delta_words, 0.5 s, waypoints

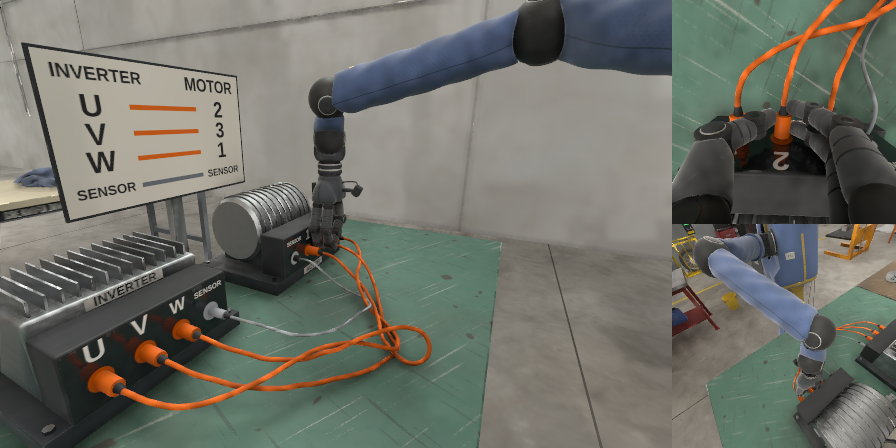R -14 309 830, 1 100 0, -46 1 -89, 12, tips 0 -20 175, 15 11 177, -15 18 177. Base. Camera 389, 0 30 95, 100 -1 0

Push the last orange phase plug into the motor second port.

R left 6 up 1 away 2 tipleft 1 close 12t500526488i500479490m500479491 B500500500
